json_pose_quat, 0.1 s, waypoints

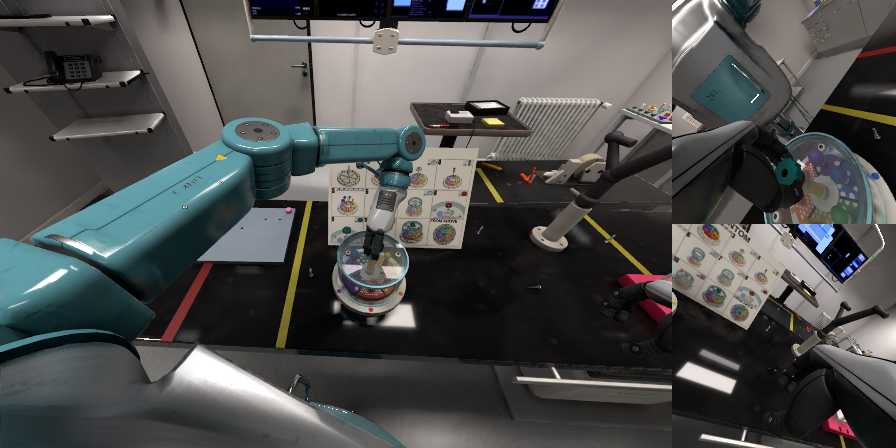R 394 -325 201, 0 0 -100, 100 0 0, 40, tips 15 19 125, 21 74 125, 4 75 125. L 444 80 160, -2 -2 -100, 100 9 -2, 31, tips 15 -24 124, 23 -69 125, 6 -70 125. Base. Head 23 45. Camera 104 32 561, 65 27 -71, 39 -92 0
{"right": {"position": [0.394, -0.325, 0.201], "rotation": [0.002, -0.708, -0.706, -0.001], "gripper": 0.040, "thumb": [0.015, 0.019, 0.125], "index": [0.021, 0.074, 0.125], "middle": [0.004, 0.075, 0.125]}, "left": {"position": [0.444, 0.080, 0.160], "rotation": [0.001, 0.675, 0.738, -0.012], "gripper": 0.031, "thumb": [0.015, -0.024, 0.124], "index": [0.023, -0.069, 0.125], "middle": [0.006, -0.070, 0.125]}, "base": [0.000, 0.000, 0.000], "head": [0.400, 0.788]}

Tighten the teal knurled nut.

{"right": {"rotation": [0.002, -0.711, -0.703, -0.002], "index": [0.021, 0.074, 0.126]}, "left": {"position": [0.443, 0.078, 0.161], "rotation": [0.000, 0.853, 0.521, -0.006], "gripper": 0.016, "thumb": [0.016, -0.052, 0.115], "index": [0.022, -0.055, 0.121], "middle": [0.006, -0.057, 0.120]}, "head": [0.416, 0.785]}
